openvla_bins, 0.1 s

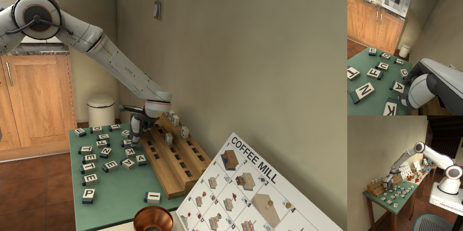R -170 103 1080, -28 86 43, -22 -50 84, 15, tips 22 41 176, 22 93 178, 9 62 105, -14 57 94, -30 55 85. Base. Camera 620, 8 -89 -46

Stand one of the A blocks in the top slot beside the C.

128 128 128 128 128 128 24 128 128 128 128 128 128 128 128 128 128 128 128 128 128 128 128 128 128
